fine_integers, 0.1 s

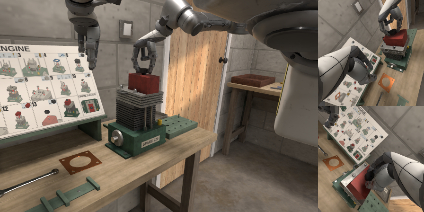R 612 -26 322, -1 -1 -100, 96 28 -1, 28, tips 15 29 134, 26 73 136, 7 74 135, -11 44 68. L 593 196 352, 0 0 -100, -81 58 -1, 11, tips 15 -31 134, 16 -69 135, 7 -47 80, -11 -44 72. Base. Camera 43 512 422, 64 -71 -29, -73 -68 6
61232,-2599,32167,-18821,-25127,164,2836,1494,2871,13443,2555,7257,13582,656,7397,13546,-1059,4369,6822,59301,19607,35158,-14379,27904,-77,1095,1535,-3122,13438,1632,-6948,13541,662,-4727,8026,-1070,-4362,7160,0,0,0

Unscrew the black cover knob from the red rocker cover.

61366,-2686,32096,-12178,-28920,81,1336,1588,4182,13142,2448,6535,13375,650,6736,13343,-1059,4370,6516,59333,19637,35108,-14383,27904,-43,1165,1560,-3122,13443,1644,-6970,13575,651,-4716,8039,-1072,-4363,7128,5,-10,-3
